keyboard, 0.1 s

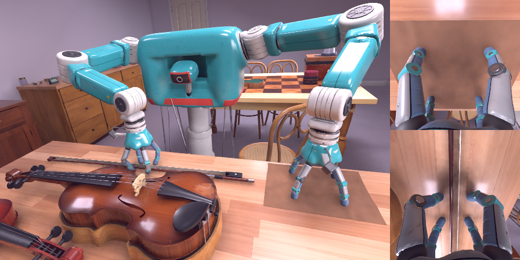R -197 378 604, 0 100 -1, 88 0 48, 60, tips 0 -37 123, 37 0 123, 0 36 123, -37 0 123. L 274 379 456, 0 100 0, -90 0 -45, 126, tips 0 73 123, 73 0 123, 0 -73 124, -73 0 123. Camera 390, -3 41 91, 100 9 0

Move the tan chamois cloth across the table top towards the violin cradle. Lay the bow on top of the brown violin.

R> x9 thumb 0 1 0 index -1 0 0 ring 1 0 0
